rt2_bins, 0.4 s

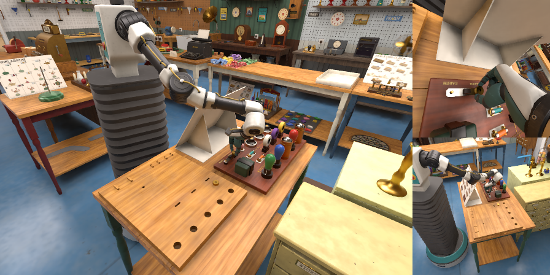R 310 -543 30, 0 0 -100, 15 99 0, 10, tips 13 30 124, 17 63 125, 7 45 70, -10 42 62, -22 41 56. Base. Camera -219 -1184 597, 43 74 -51, 87 -50 1

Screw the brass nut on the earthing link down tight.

0 128 128 128 128 128 128 213 127 114 131 126 142 131 128 128 128 128 128 128 128 128 128 128 128 128
